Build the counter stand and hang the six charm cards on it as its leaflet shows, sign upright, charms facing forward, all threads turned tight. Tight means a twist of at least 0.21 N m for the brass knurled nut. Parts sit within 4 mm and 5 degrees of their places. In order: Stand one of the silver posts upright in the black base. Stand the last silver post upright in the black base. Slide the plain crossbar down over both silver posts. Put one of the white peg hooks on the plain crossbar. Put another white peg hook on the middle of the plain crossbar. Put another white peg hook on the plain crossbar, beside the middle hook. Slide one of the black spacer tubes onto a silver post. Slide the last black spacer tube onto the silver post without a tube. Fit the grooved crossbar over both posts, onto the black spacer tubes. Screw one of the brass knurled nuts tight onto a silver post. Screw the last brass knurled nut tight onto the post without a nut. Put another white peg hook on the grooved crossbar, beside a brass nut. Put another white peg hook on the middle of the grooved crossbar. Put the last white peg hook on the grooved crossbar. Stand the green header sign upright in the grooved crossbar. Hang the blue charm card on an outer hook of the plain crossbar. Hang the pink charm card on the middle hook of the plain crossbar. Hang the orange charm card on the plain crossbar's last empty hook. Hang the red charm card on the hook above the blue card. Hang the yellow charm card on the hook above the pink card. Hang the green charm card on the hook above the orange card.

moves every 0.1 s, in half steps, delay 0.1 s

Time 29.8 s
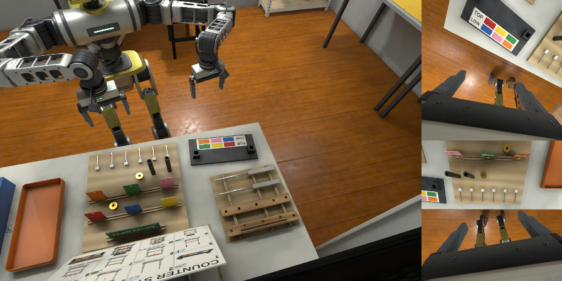C555 R422656383500600500411500455110e351613387 L503668427500600500411500455110e520629496

hold
R500494500 L500494500
R500482500e500482500 L500482500e500482500
R500470500e500468500 L500470500e500468500
R500468500e500466500 L500468500e500466500
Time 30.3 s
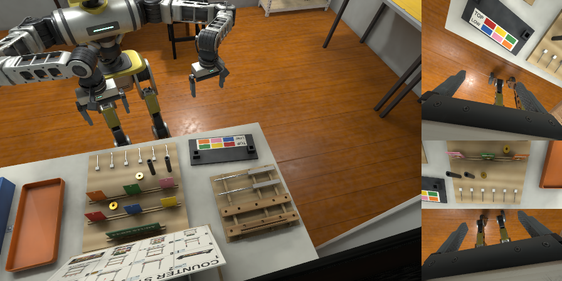C555 R422653383500600500411500455110e351611387 L503665427500600500411500455110e520627496

R500482500e500480500 L500482500e500478500
R500494500 L500494500
hold
hold
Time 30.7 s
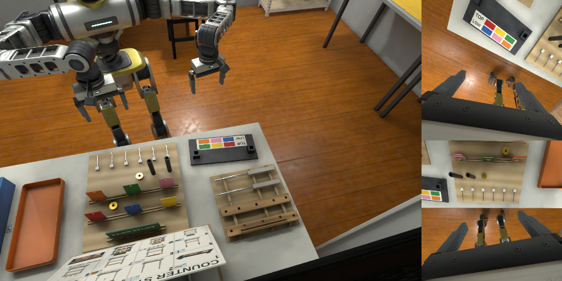C555 R422650383500600500411500455110e351607387 L503661427500600500411500455110e520622496

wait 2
B498500502
B490500508
B479500517
B468499526
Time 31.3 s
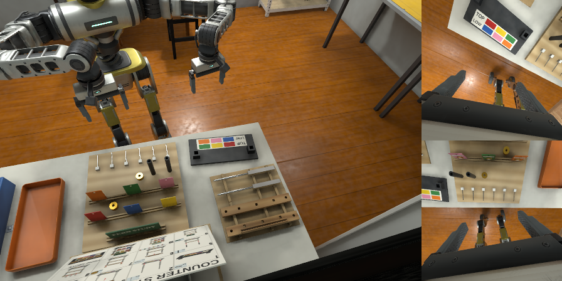C555 R422650384500600500411500455110e351607388 L503662429500600500411500454110e519622498

R500498506 L500498506 B458499535
B449498542
B442498547
R500498503 B438497551
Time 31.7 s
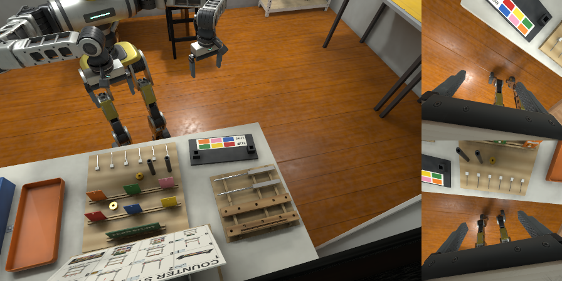C555 R425650403500600500416500446110e354607400 L501662456500600500416500446110e510622526

L499498501 B435497554
B433496555
B433496555
B436497553
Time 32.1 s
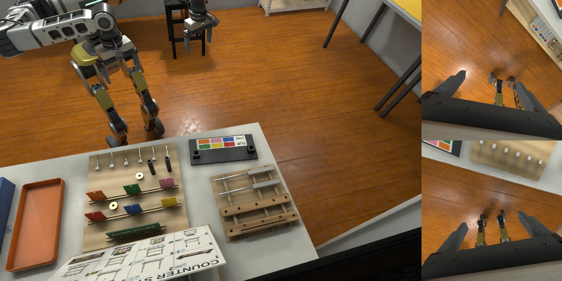C555 R425650434500600500426500433110e355607419 L492661498500600500426500433110e489622569

B440497550
B446498545
B454498539
R500500497 B463499531
